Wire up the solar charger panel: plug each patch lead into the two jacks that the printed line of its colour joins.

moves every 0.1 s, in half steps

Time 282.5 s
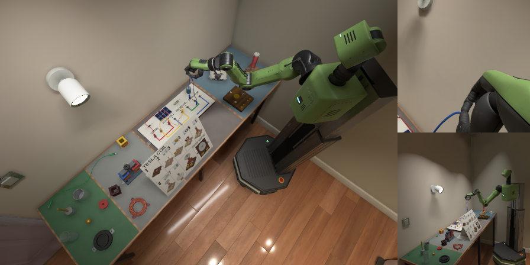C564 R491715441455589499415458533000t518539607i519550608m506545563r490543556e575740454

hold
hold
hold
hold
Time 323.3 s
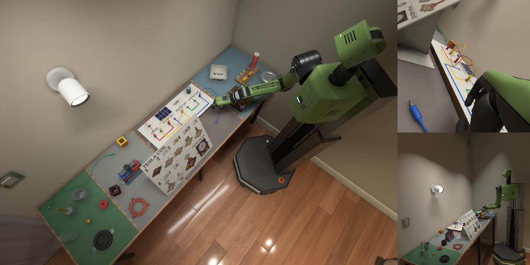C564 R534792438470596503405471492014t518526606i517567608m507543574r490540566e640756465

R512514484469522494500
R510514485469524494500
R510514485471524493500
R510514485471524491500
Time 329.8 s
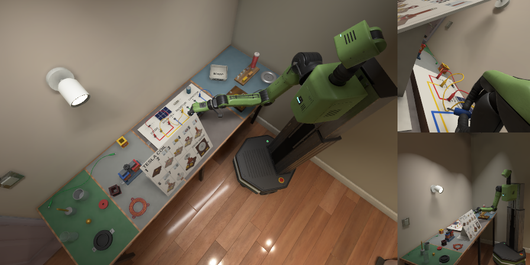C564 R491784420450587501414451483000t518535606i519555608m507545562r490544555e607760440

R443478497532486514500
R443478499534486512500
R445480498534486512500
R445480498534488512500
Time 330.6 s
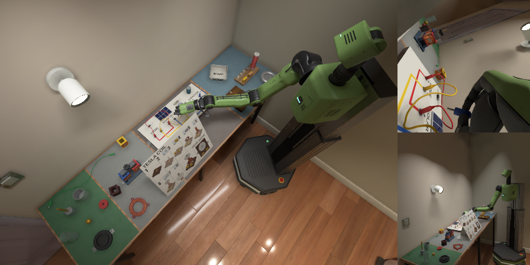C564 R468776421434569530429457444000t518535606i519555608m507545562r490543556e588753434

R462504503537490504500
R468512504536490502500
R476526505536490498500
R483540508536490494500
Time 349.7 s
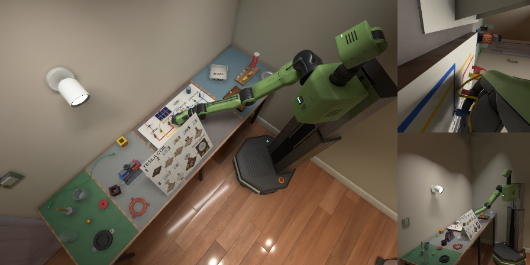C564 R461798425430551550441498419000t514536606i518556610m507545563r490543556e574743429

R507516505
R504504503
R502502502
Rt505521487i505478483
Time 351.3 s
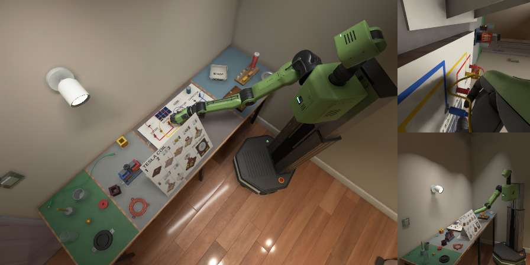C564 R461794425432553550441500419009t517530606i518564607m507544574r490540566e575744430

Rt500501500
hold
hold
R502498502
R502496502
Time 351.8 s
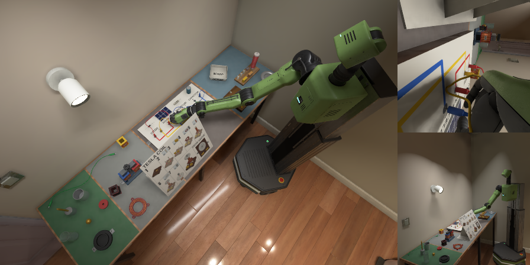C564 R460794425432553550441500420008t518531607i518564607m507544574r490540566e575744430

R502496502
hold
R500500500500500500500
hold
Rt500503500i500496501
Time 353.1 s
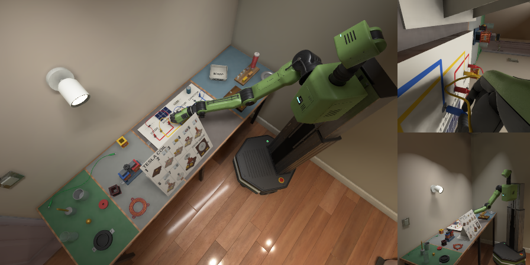C564 R461793425432553550441500420000t518534606i519555608m507544574r490540565e576744430

Rt502518489i503483488r500500497
Rt502520487i503481486m500500497r500500497
Rt502516490i503484490m500500497r500500497
Rt502512493i503488493m500500497r500500497
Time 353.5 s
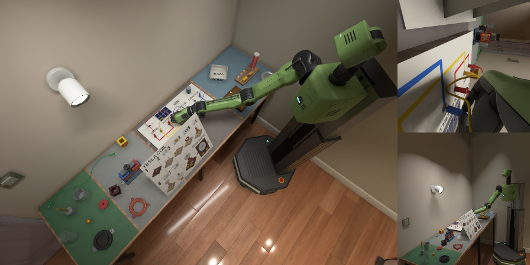C564 R461794425432553550441500420000t517535607i519555608m507544570r490540561e576744430

Rt501510494i502489494m500500497r500501497
Rm500500497r500501497
Rm500500497
R502506502t501513493i501487492m500500497r500501498
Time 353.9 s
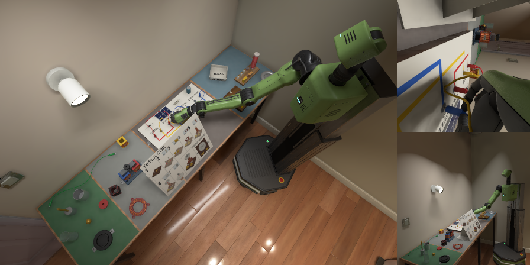C564 R461793425432553550441500420000t518535607i521555609m507544566r490541558e576744430

R502510502t501515491i501485490
R502514502t502517490i502483489m500501498r500501499
R504516502t503519488i503482487r500501499
R504518502t504521487i504480486
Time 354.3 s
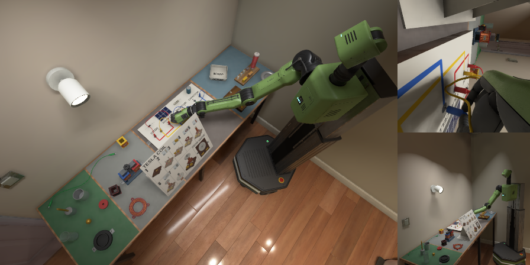C564 R461794425431552550441499420000t516535607i519554609m507544563r490542556e575744430

R506520503t504522486i505480485
R506524503
R506528503i505479485
R506528503
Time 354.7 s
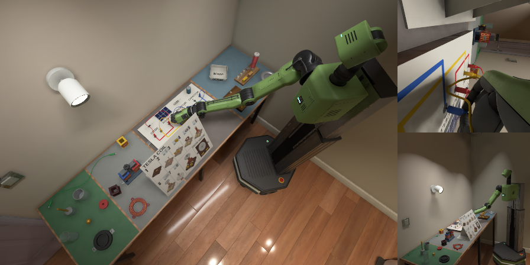C564 R460794425431552550441499420000t515537607i519554608m507545563r490543556e575744430

R510530503
R511530505
hold
hold
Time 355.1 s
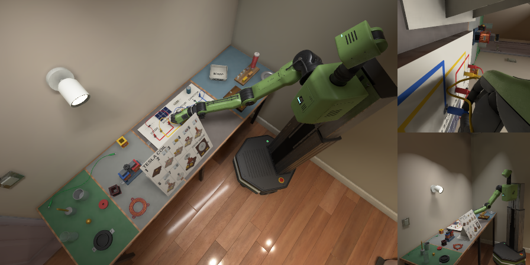C564 R461794425431552550441498420000t515537606i519554608m507545563r490543556e575744430

hold
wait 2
R509532507
R511536507
R511540509
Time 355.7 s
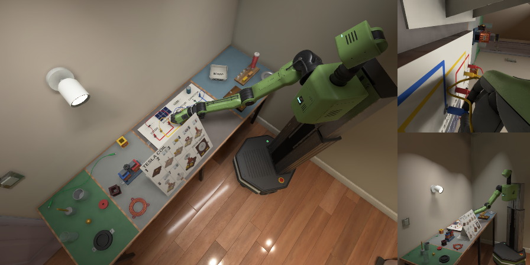C564 R460795425430551550441498420000t514537606i519554608m507545563r490543556e575743430

R513544510
hold
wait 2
R511536509
R511538509
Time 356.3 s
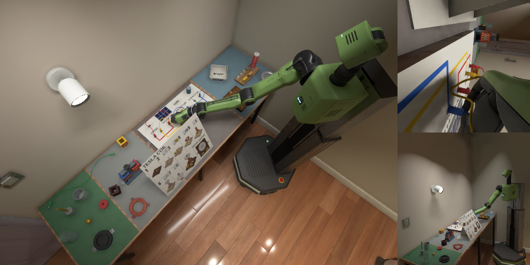C564 R461796425430551550441498420000t514537606i519554608m507545563r490543556e574743430

hold
R511536507
R509520505
R506504503
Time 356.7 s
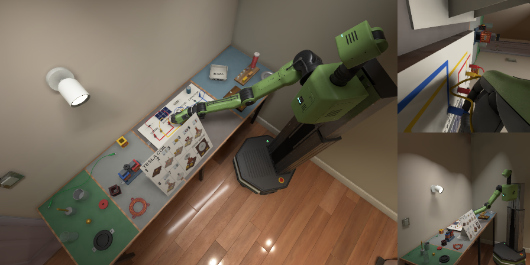C564 R461796425431552550441498420000t514537607i519554608m507545563r490543556e574743430

R504500503
R504500503
R506500503
R504500502
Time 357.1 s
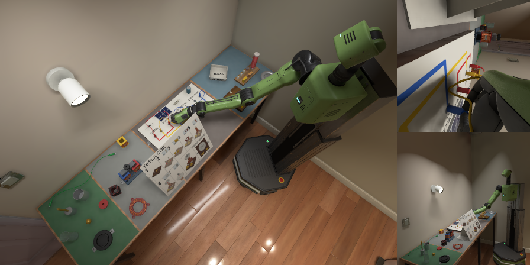C564 R461795425432553550440500420000t516538607i519554609m507545563r490543556e576744430

hold
hold
Rt504520486i505479484
R502502500t503514491i503486490m500500502r500499502
Rt501501497i500501496m500500504r500499505
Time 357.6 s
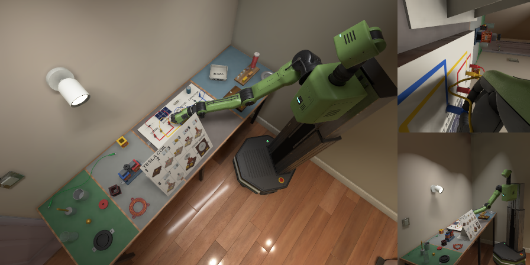C564 R461795425432553550441500420000t517538607i519554609m507545563r490543556e575744430

R502500500t501491499i499512499m500498508r500499507
R506498497t500490499i498513499m499499508r500500507
R509496493t500489501i498512500r500499505
R515492488498498500500t500495501i499504500m500500504r500499503
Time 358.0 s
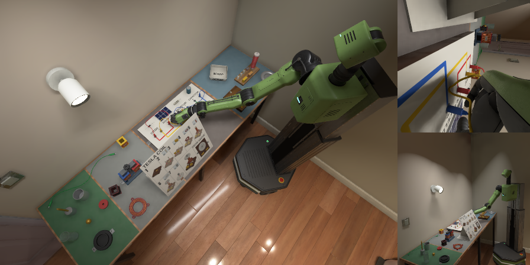C564 R462795425432553550441500419013t517528606i517567607m506543572r490541564e577745430

R518488486t500499501m500500502
R522478483
R522468483500498500500t500504499i500496499m500500499r500500499
R522458483500498500500t501507498i501493498m500500497r500500497
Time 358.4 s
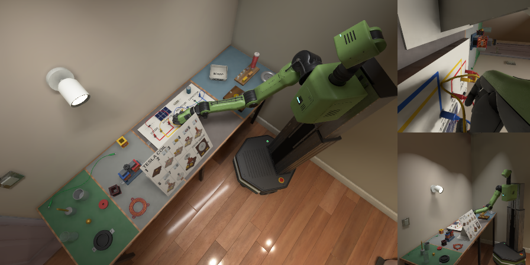C564 R465791422431553549442499419014t517527607i517568607m506543574r490541566e583749430

R520456485m500500497
R517460490t500503499i500498499m500500497r500500497
R513468492500500500500t499495502i499505502m500500502r500500503
R508482497t499494502i499505502m500500502
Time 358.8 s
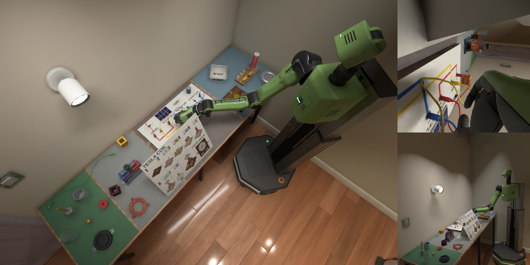C564 R470782419431554548443499418006t517532605i518564606m506543571r490540563e587752429

R502492498500500500500t500495501m500500502
R500500500m500500502r500500501
hold
R502500500
R507492495
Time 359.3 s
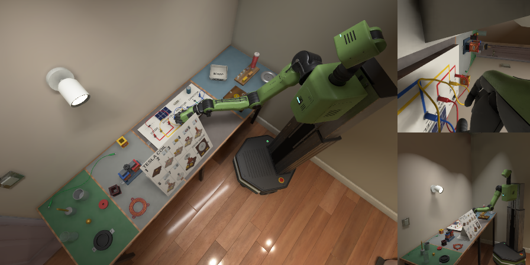C564 R470781419431554548443499418013t517527606i517567608m506543574r490540566e588752429

R515482488498498500500
R526474483494500497500
R530468482489502495500
R523472493481510492500
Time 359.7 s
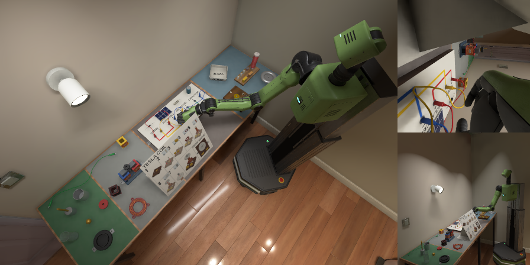C564 R474778416431556546443498418013t517527606i517567608m506543574r490540566e591754428

R515480504474516487500
R506486513472520485500
R502486514472522485500
R504486514472524485500
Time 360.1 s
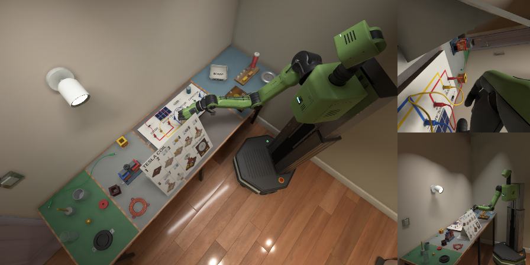C564 R477774417443571541432488428013t517527606i517567608m506543574r490540566e590754430

R506482513472524485500
R506478515474524485500
R508476515474526483500
R510470513476526483500
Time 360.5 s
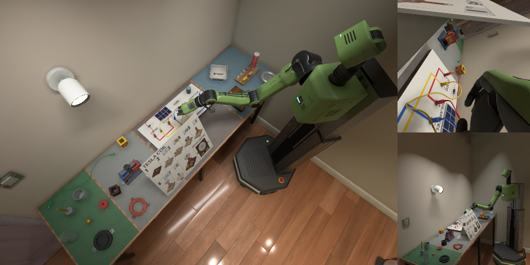C564 R479770420459584535419484444013t517527606i517567608m506543574r490540566e586752432

R512466513476526483500
R516458518480528482500
R517452524482528482500
R516444530485530480500
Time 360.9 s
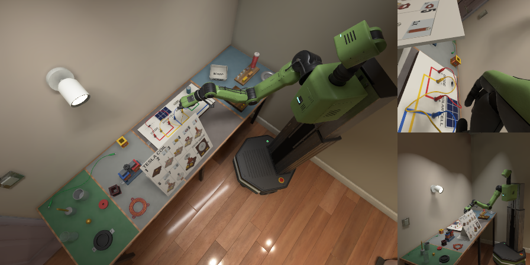C564 R483762423476593527408487463013t517527606i517567608m506543574r490540566e581748434

R515436539487530479500
R514426547491532479500
R514420553493532479500
R512410551496528482500
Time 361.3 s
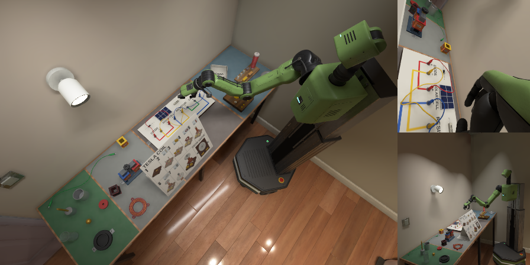C564 R487748432496597523401499486013t517527606i517567608m506543574r490540566e572740439

R511406545497524490500
R508410535498518498500
R505424526498514504500
R502454514
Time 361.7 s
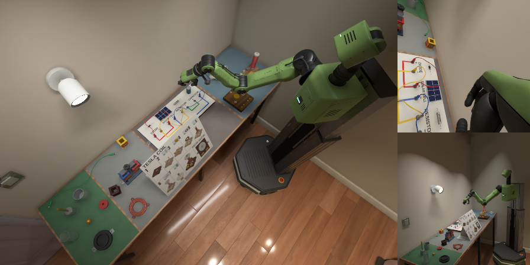C564 R489730439502598521400502500013t517527606i517567608m506543574r490540566e564731442

R501484506
hold
hold
hold
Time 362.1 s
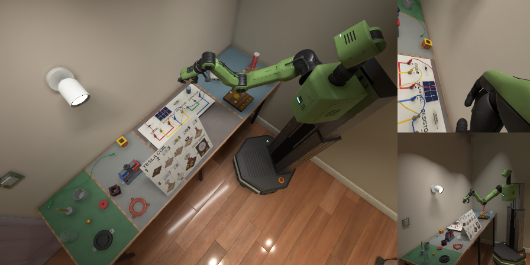C564 R489728440501598521400501501013t517527606i517567608m506543574r490540566e563730443

R500500500 B500500504
B500500511
B500500520
R500500496 B500500528
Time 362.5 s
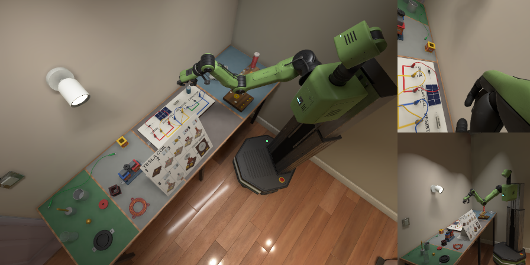C564 R487728434501598521400501497013t517527606i517567608m506543574r490540566e562730440

B500500536
B500500543
R500500498500500500500 B500500550
B500500556
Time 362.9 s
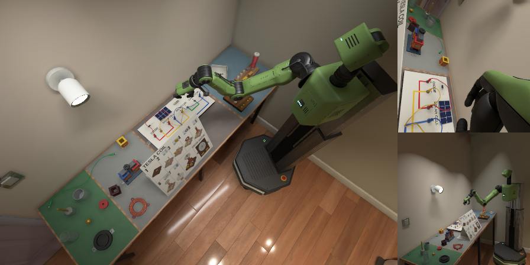C564 R483728412498598520401501484013t517527606i517567608m506543574r490540566e557730429

B500500563
B500500568
R500498498 B500500573
B500500577
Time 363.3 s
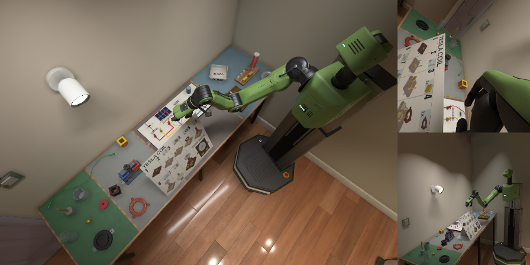C564 R483728377494598520407501465013t517527606i517567608m506543574r490540566e551730409

R500500498 B500500581
B500500584
R501500498 B500500586
B500500588
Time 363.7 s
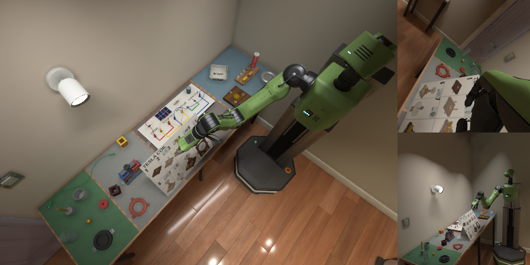C564 R490728341490598518416501446013t517527606i517567608m506543574r490540566e551730384

B500500588
B500500588
B500500586
B500500585
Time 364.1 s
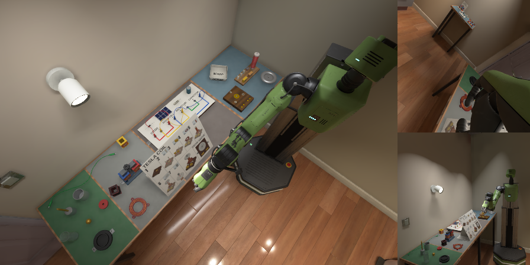C564 R511728297485598514435501424013t517527606i517567608m506543574r490540566e556730359

B501500582
B501500579
B500500575
B499500571
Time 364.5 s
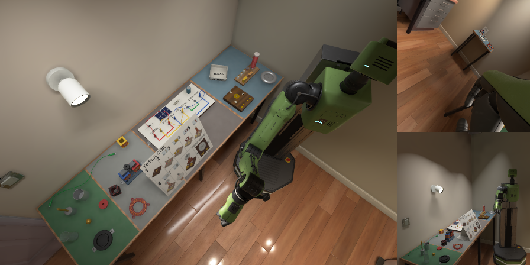C564 R536728267483598511453501412013t517527606i517567608m506543574r490540566e566730337

B500500565
B500500558
R500500500 B500500552
B500500545
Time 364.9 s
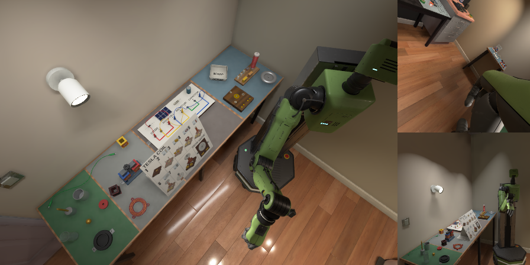C564 R558728250481598508468501405013t517527606i517567608m506543574r490540566e577730323

R499500503 B500500539
B500500531
B500500523
B501500514
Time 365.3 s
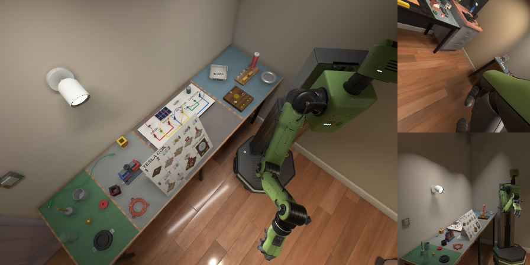C564 R570728242480598506476501403013t517527606i517567608m506543574r490540566e584730316

R498500501
B502500499
B506500495
B511500490
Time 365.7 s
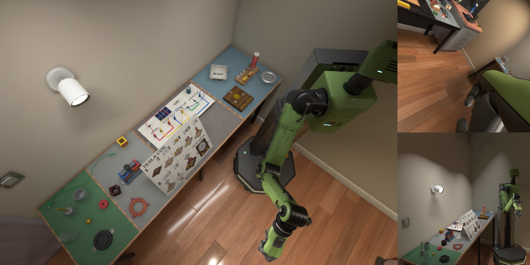C564 R569727242480598506476501403013t517527606i517567608m506543574r490540566e584730314

B516499486
B521499482
B527499480
R498500501 B531499477
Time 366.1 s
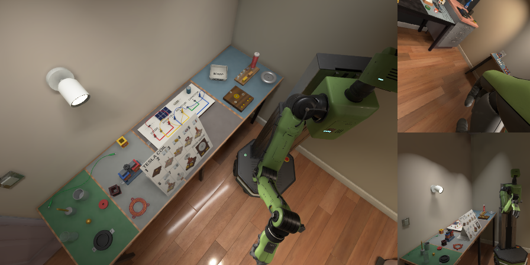C564 R560727237480598507471501404013t517527606i517567608m506543574r490540566e580730310

B536499472
B540499468
B544498465
B548498461
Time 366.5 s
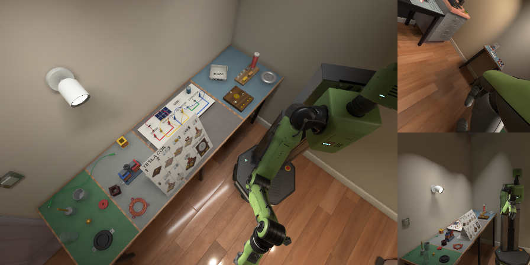C564 R544728230481598509461501408013t517527606i517567608m506543574r490540566e571730301

R497500499500500500500 B552498459
B556498456
B559497452
B562497449
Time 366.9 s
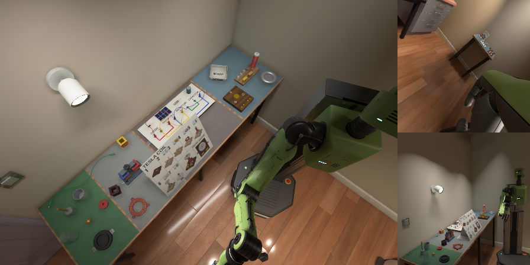C564 R524727223482598511451501413013t517527606i517567608m506543574r490540566e557730290

B565497448
B568496446
B571496442
B573496442
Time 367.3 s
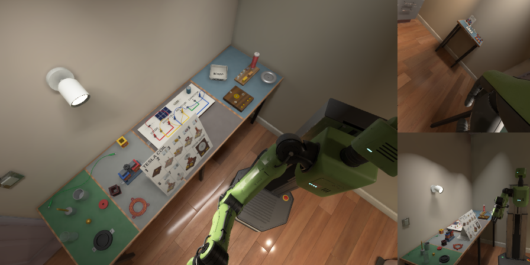C564 R491727218484598514436501423013t517527606i517567608m506543574r490540566e539730279

B574496441
B576495439
R500500503 B577495438
B578495438
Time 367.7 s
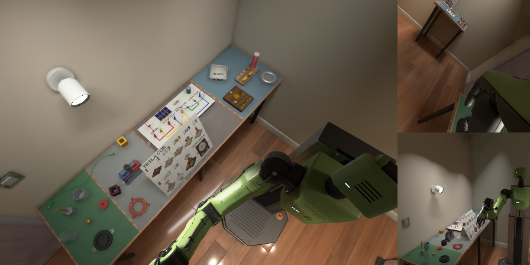C564 R458728219487598517423501436013t517527606i517567608m506543574r490540566e516730270

B578495438
B579495437
B578495438
B578495438
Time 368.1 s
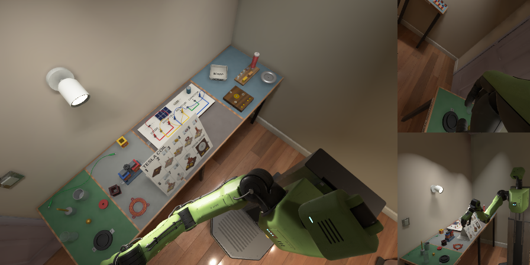C564 R425728226491598519413501451013t517527606i517567608m506543574r490540566e491730265

B577495439
B576495439
B574495441
B573496443
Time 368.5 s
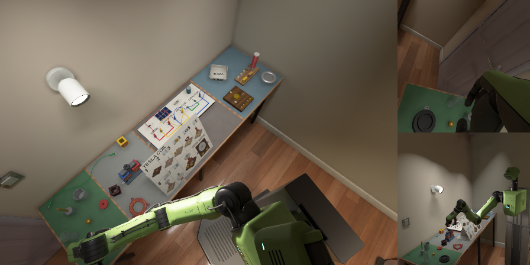C564 R395728239494598520405501468013t517527606i517567608m506543574r490540566e467730265

B571496446
B569496447
B566496448
B563497452
